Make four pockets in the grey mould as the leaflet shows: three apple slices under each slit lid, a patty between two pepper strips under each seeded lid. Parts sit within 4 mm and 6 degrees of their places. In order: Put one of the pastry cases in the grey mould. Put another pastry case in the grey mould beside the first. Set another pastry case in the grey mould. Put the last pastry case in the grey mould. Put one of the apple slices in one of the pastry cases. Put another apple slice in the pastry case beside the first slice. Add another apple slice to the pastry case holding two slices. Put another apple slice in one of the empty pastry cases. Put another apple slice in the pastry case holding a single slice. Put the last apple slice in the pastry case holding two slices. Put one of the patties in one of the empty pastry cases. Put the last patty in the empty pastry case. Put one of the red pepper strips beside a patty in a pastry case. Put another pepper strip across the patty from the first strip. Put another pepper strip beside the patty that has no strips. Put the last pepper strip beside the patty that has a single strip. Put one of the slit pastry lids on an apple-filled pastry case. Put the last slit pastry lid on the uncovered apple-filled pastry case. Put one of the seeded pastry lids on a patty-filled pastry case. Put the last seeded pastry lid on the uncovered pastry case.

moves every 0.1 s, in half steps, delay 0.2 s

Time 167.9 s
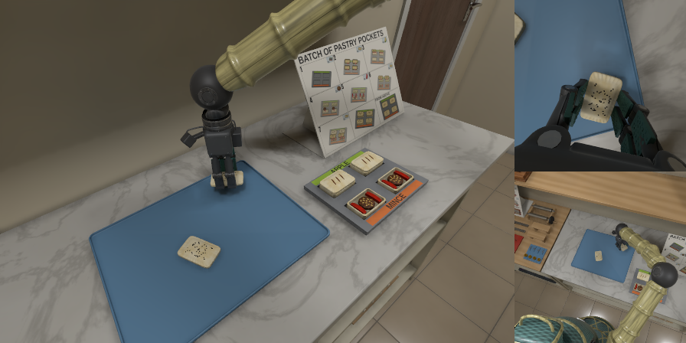C541 R477611379500600500496500600051e582494364

R618496496499482499500e609482509
R618500496499480499500e609488507
R616500497499480499500e612492504
R619500497499482499500e613498500
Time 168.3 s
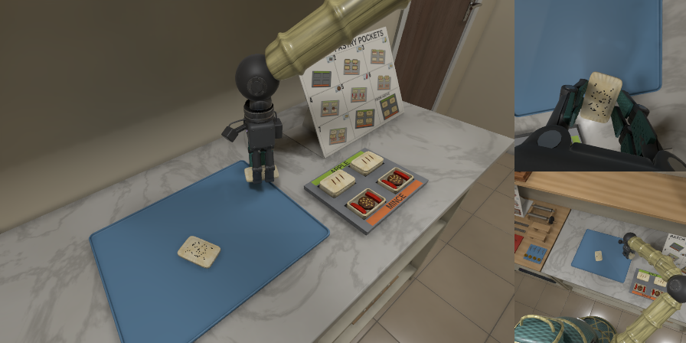C541 R501608378499600501483499599051e605489367

R619500497500482497500e615502496
R619500497500480497500e617506491
R618500496499480499500e618510487
R618500496499482499500e621514482
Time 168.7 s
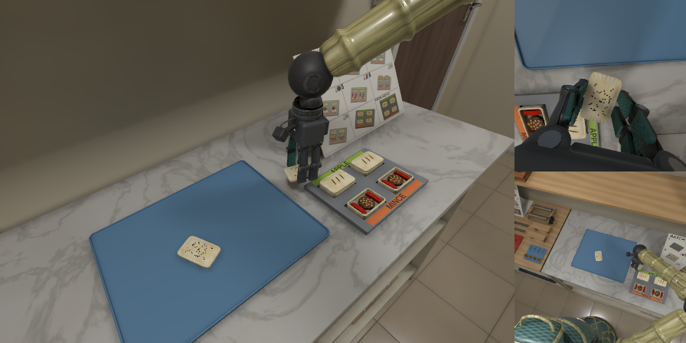C541 R527608378499600500469499595051e630488367

R619500497500482497500e624520476
R618500498500482497500e625528470
R618502498500480497500e628536465
R613504497500480497500e625544462
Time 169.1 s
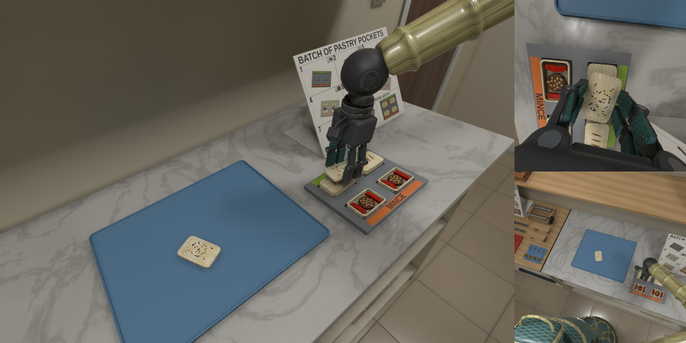C541 R552608377499600500456499590051e657491363

R606508498500482497500
R582516498500488497500
R555520498500492497500
R526512498
